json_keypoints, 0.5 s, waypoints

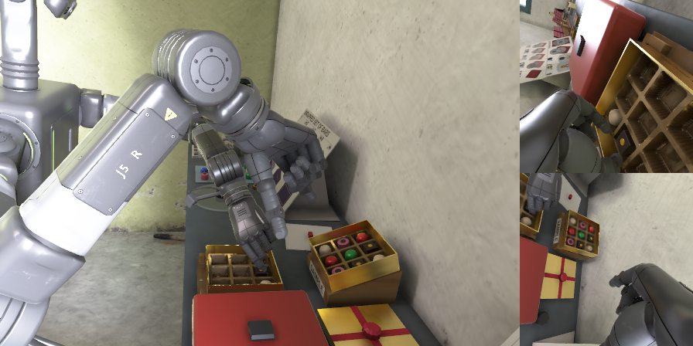R 499 -422 327, 44 -29 -85, 56 83 0, 72, tips 15 -12 123, 16 105 124, 6 44 75, -10 40 66, -21 39 60. L 523 -131 58, 50 -4 -87, 3 100 -2, 17, tips 15 -25 124, 15 -70 126, 7 -44 70, -10 -41 62, -21 -38 56. Base. Camera 362 -855 542, 18 92 -35, 98 -16 8
{"right": {"points": [446.7, -387.3, 429.7, 473.5, -460.2, 327.3, 524.8, -383.8, 327.6], "thumb": [15.1, -12.3, 123.0], "index": [15.6, 105.5, 123.8], "middle": [5.9, 43.9, 74.8], "ring": [-10.0, 39.9, 66.3], "little": [-21.0, 39.3, 60.1]}, "left": {"points": [463.6, -126.4, 161.9, 524.0, -112.5, 57.5, 522.7, -149.5, 58.4], "thumb": [15.2, -24.8, 124.2], "index": [15.0, -69.7, 125.7], "middle": [6.7, -43.9, 70.5], "ring": [-9.8, -41.1, 61.8], "little": [-21.1, -38.1, 56.3]}, "base": [0.0, 0.0, 0.000]}

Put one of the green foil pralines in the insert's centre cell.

{"right": {"points": [446.8, -387.3, 429.6, 473.6, -460.2, 327.2, 524.8, -383.9, 327.5], "thumb": [14.9, -12.0, 123.1], "index": [15.8, 105.6, 124.2], "middle": [5.8, 43.2, 75.0], "ring": [-10.0, 39.9, 66.1], "little": [-21.6, 39.4, 60.6]}, "left": {"points": [464.4, -120.5, 186.3, 524.5, -105.6, 81.7, 523.4, -144.0, 82.7], "thumb": [15.3, -24.2, 124.3], "index": [15.1, -70.9, 125.8], "middle": [6.0, -43.8, 73.6], "ring": [-9.8, -41.1, 65.1], "little": [-21.3, -39.1, 58.6]}, "base": [0.0, -0.1, 0.000]}
